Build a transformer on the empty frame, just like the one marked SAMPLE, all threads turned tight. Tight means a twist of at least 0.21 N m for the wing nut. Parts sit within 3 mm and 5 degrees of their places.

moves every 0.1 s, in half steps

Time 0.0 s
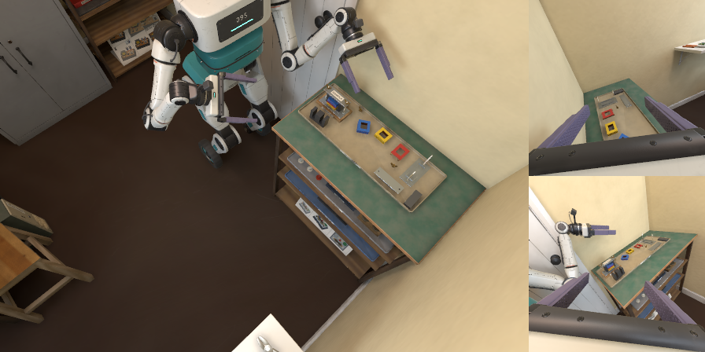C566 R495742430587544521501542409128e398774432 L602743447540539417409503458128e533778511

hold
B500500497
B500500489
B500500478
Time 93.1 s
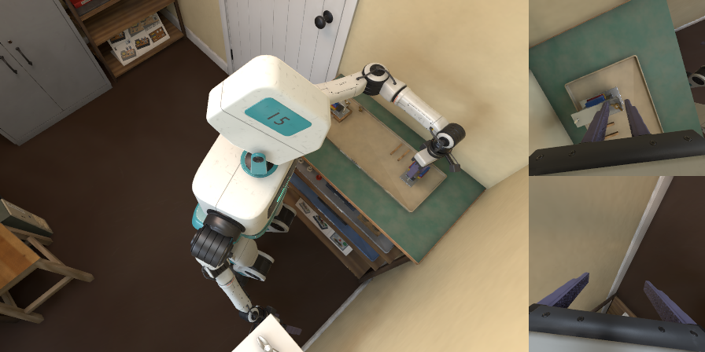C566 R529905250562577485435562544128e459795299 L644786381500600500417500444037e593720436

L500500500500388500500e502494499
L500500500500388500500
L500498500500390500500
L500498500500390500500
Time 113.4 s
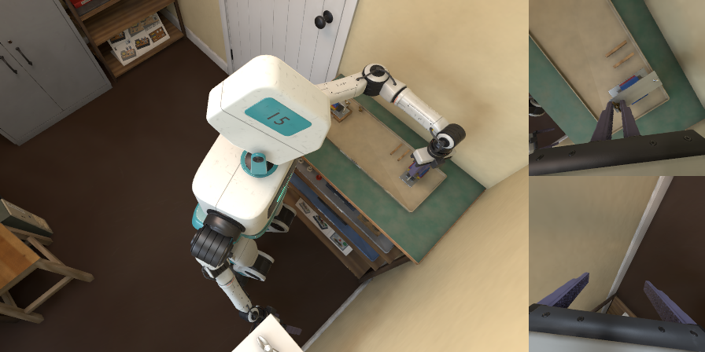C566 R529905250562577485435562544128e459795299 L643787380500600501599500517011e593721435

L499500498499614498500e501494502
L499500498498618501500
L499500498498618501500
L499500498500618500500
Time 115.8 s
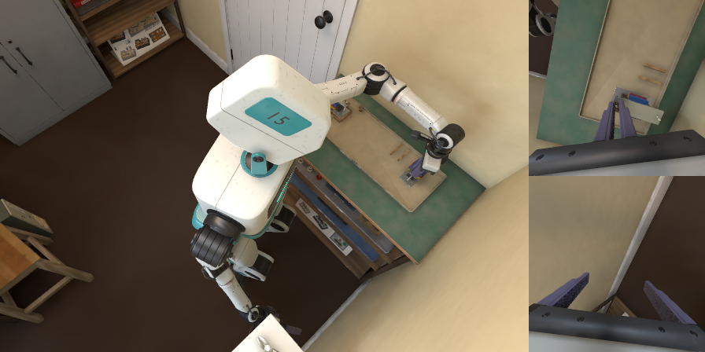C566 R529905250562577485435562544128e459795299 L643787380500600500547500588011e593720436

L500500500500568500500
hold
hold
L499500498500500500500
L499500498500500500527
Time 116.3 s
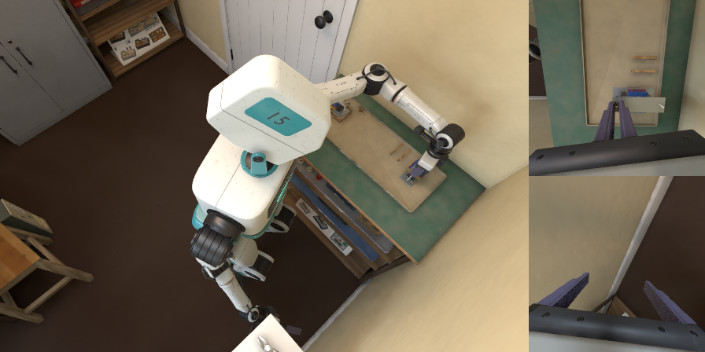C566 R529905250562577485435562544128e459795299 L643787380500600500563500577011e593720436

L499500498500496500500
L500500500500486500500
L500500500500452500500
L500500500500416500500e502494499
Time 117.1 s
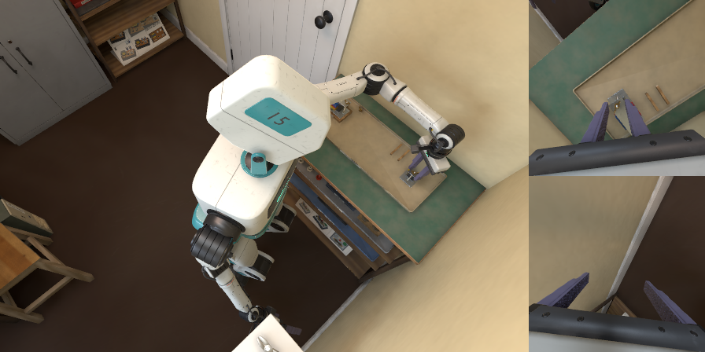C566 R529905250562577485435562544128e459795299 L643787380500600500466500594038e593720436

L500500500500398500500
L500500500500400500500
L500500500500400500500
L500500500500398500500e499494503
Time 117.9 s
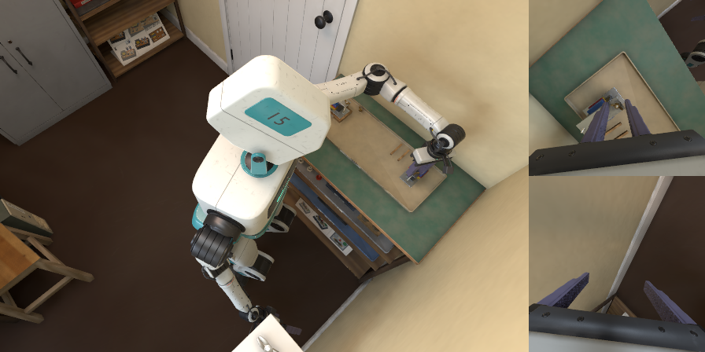C566 R529905250562577485435562544128e459795299 L643787380500600500405500469038e593720435

L500500500500442500500
L500500500500480500500
hold
hold
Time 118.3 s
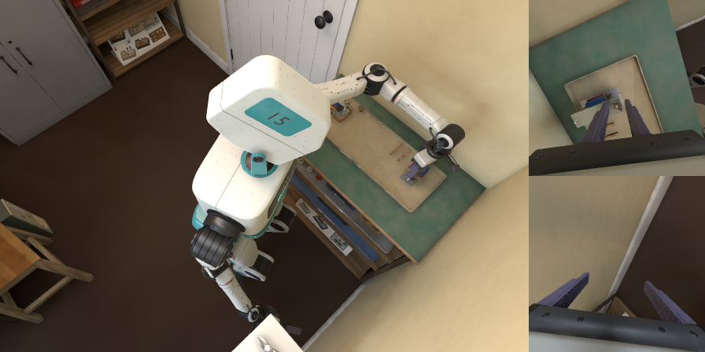C566 R529905250562577485435562544128e459795299 L643787380500600500412500453038e593720436

L500500500500504500463
L500500500500514500500
L500500500500548500500
L500500500500584500500
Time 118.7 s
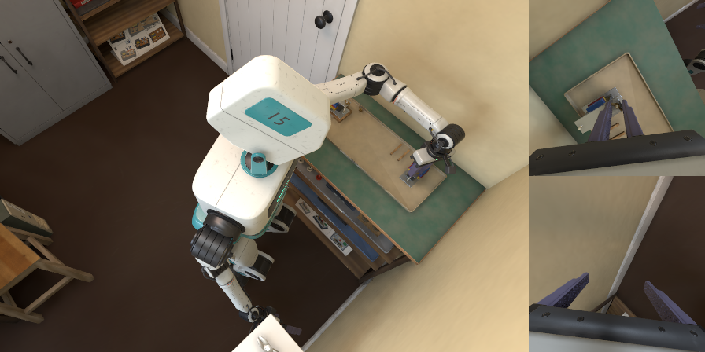C566 R529905250562577485435561544128e459795299 L643787380500600500402500478012e593720436

L498500501500598500500
L500500500500600500500
L500500500500602500500
L500500500500602500500e502492499
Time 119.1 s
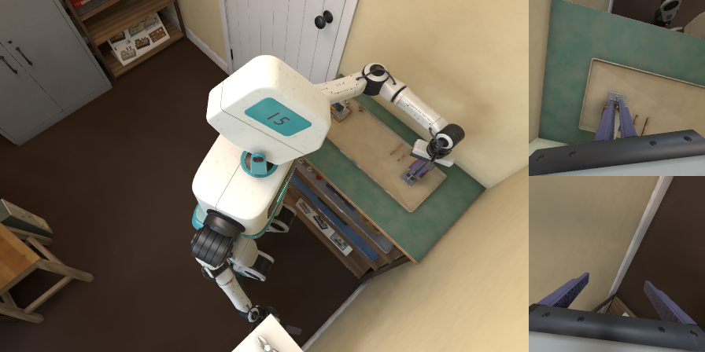C566 R529905250562577485435562544128e459795299 L643787380500600500415500552011e593720436

L500500500500600500500
L500500500500600500500
L502500499500602500500
L502500499500602500500
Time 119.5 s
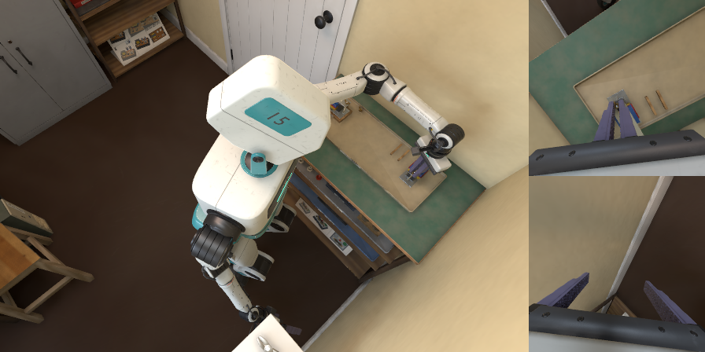C566 R529905250562577485435562544128e459795299 L643787380500600500475500597011e592720436

L502498499500600500500
L502498499500600500500
L502498499500602500500
L502498499500594500500
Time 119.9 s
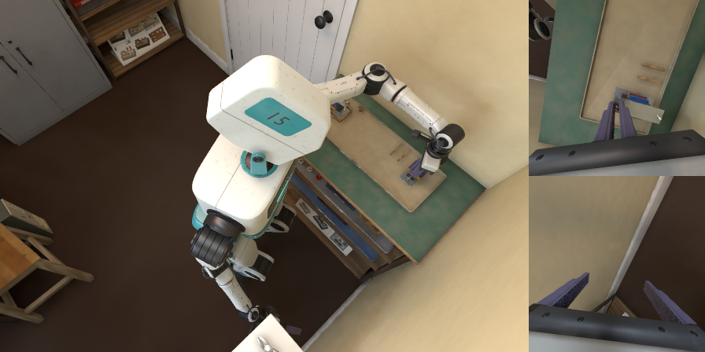C566 R529905250562577485435562544128e459795299 L643787381500600500549500587011e593720436

L502498499500558500500
L501498497500520500500
hold
hold
L501498497499500498525
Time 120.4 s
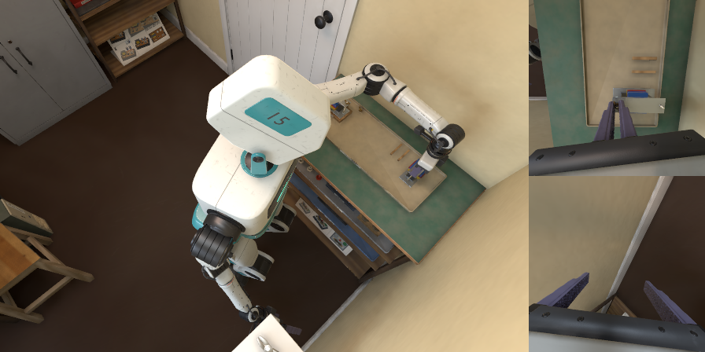C566 R529905250562577485435562544128e459795299 L643787381500600501563500577011e593720436

hold
hold
L500500500
hold
hold
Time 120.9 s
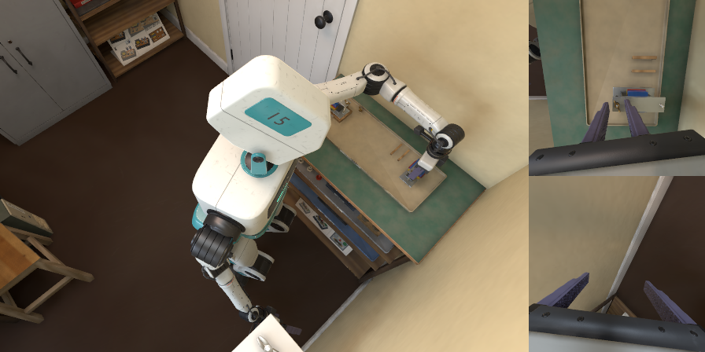C566 R529905250562577485435562544128e459795299 L643787380500600500563500577036e593720436

L500494500
L500482500
L496472510498496501500
L486466530501486502500
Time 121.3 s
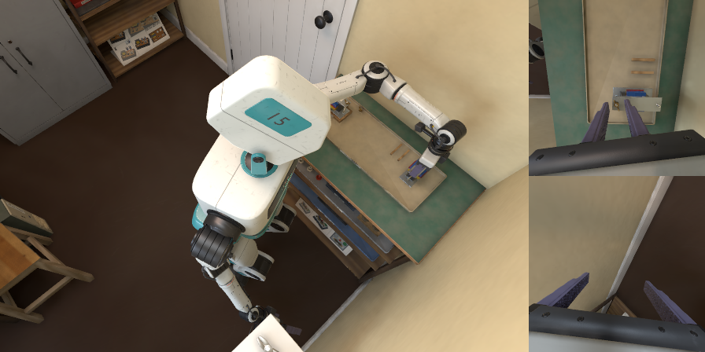C566 R529905250562577485435561544128e459795299 L643782382500600500561500579036e592719437

L475474556501478502500
L464496580500474500500
L457514594500472500500
L456522596500470500500
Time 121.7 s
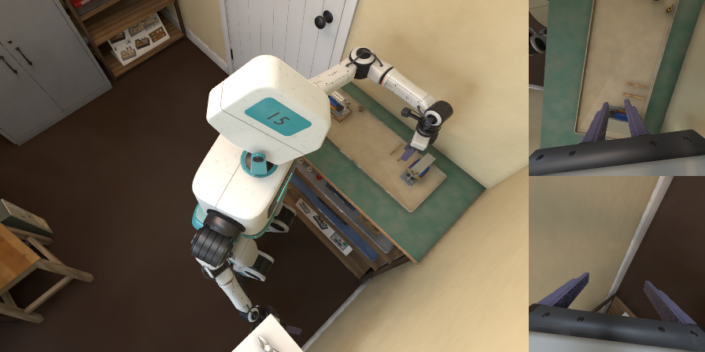C566 R529905250562577485435562544128e459795299 L635782400501600500544500590036e584719451

L456522596500470500500
L456522598501470502500
L456522598501470502500
L457524596501470502500
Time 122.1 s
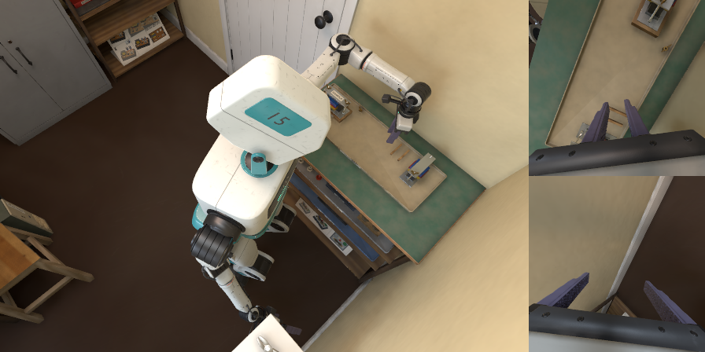C566 R529905250562577485435562544128e459795299 L625787422501600500522500598036e568719467

L457524596501470502500
L456522596500470500500
L456522596500472500500
L457522596500472500500e428496530
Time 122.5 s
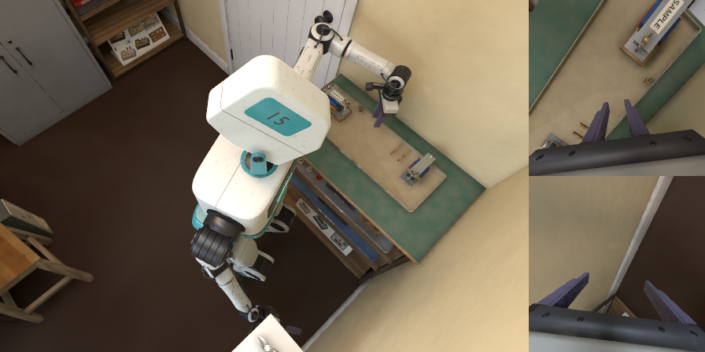C566 R529905250562577485435562544128e459795299 L616792443500600500499500600036e551717477

L459522593501470502500e433500526
L459520589500472500500e437502520
L466518575500478500500e451498512
L475514554501484502500
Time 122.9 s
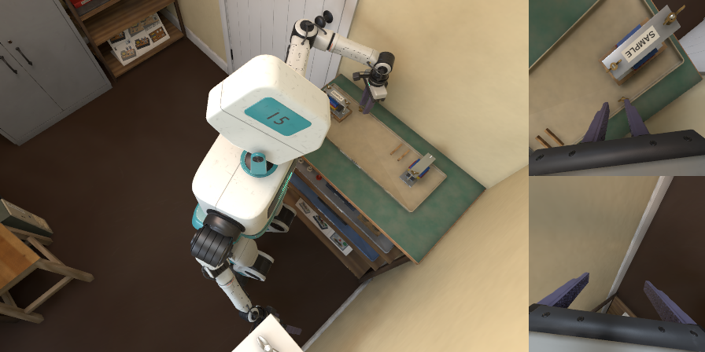C566 R529905250562577485435562544128e459795299 L608796461500600500480500598036e537717481

L487506531501490502500
L495502513
hold
hold
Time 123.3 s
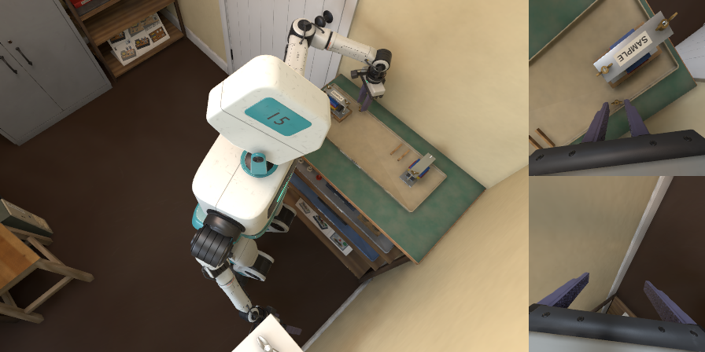C566 R529905250562577485435562544128e459795299 L606797464500600500477500597036e535717482

L502512499502496499500
L502524499502494499500
L502522499500496500500
L503514501500496500500
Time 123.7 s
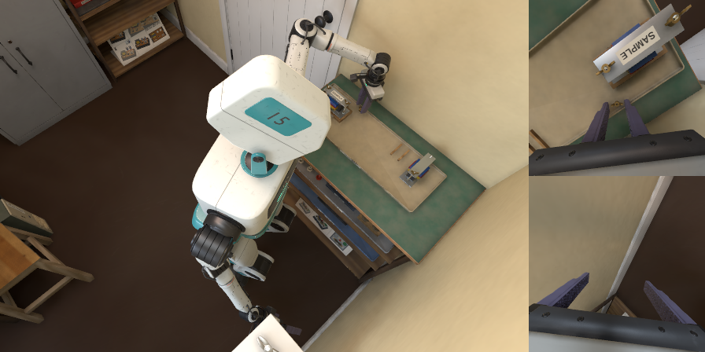C566 R529905250562577485435562544128e459795299 L607801464500600500474500596036e536717481

L502510499
L500508500
hold
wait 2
L500500500500500500488
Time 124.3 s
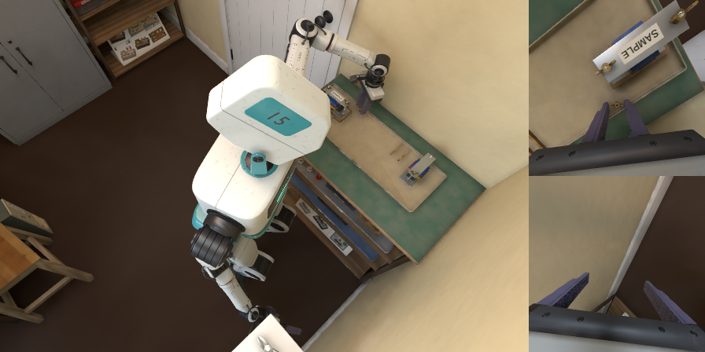C566 R529905250562577485435562544128e459795299 L607802464500600500473499596036e536716481

hold
hold
hold
hold
L500500500500500500493
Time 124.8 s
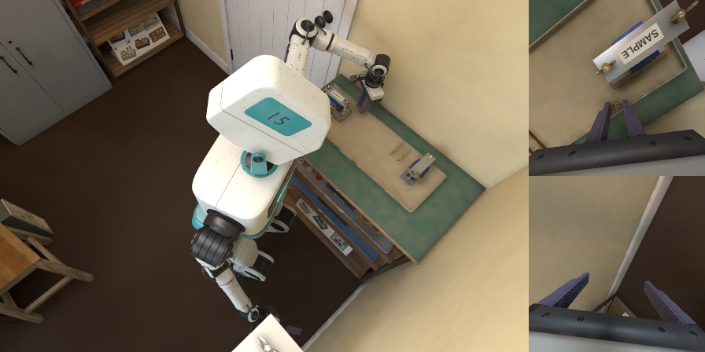C566 R529905250562577485435562544128e459795299 L607802464500600500473499596028e536716481

L500492500500500500504
L500482500
L501464497500492500500
L506444493500476500500
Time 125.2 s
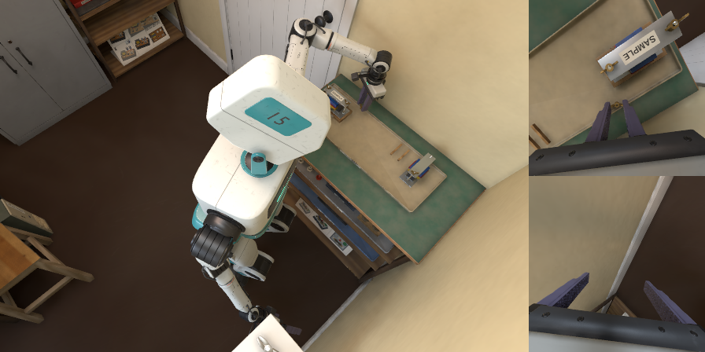C566 R529905250562577485435562544128e459795299 L607796464500600501468499595028e535716482

L520442474500452500500
L542454446500424500500
L559470428500406500500
L565484421500400500500
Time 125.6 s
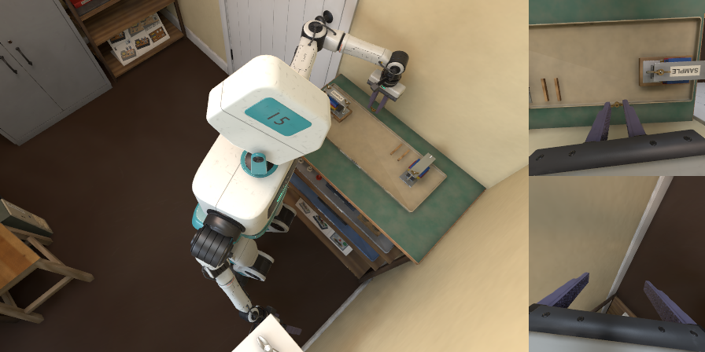C566 R529905250562577485435561544128e459795299 L617787451500600501420499560028e545716479

L565490421499400498500
L564490419499400498500
L566488419499400498500
L566488419499400498500
